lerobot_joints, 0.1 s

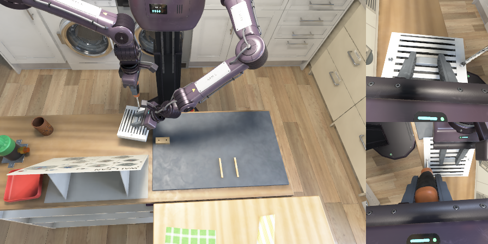R joints 117 39 -122 134 -66 5 -81, 332 -140 241, 0 0 -100, 99 -14 0, 29. L joints 77 13 -122 83 -10 17 -117, 401 -155 103, -16 -76 -63, -98 21 0, 39. Torso joints 898. Base. Camera 916 -11 1000, -48 6 -87, 6 100 4
{"right_j1.pos": 117.1, "right_j2.pos": 38.8, "right_j3.pos": -121.9, "right_j4.pos": 134.2, "right_j5.pos": -65.8, "right_j6.pos": 5.3, "right_j7.pos": -81.2, "right_grip.pos": 26, "left_j1.pos": 76.8, "left_j2.pos": 12.6, "left_j3.pos": -122.4, "left_j4.pos": 83.3, "left_j5.pos": -9.6, "left_j6.pos": 16.8, "left_j7.pos": -117.3, "left_grip.pos": 36, "t1.pos": 897.7, "forward.pos": 0.0, "left.pos": 0.0, "turn_left.pos": 0.0}

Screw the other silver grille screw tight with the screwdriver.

{"right_j1.pos": 115.5, "right_j2.pos": 39.3, "right_j3.pos": -120.6, "right_j4.pos": 133.6, "right_j5.pos": -67.0, "right_j6.pos": 4.8, "right_j7.pos": -54.3, "right_grip.pos": 0, "left_j1.pos": 76.7, "left_j2.pos": 12.3, "left_j3.pos": -122.5, "left_j4.pos": 83.0, "left_j5.pos": -9.7, "left_j6.pos": 16.6, "left_j7.pos": -117.3, "left_grip.pos": 27, "t1.pos": 896.8, "forward.pos": -0.1, "left.pos": 0.0, "turn_left.pos": 0.0}
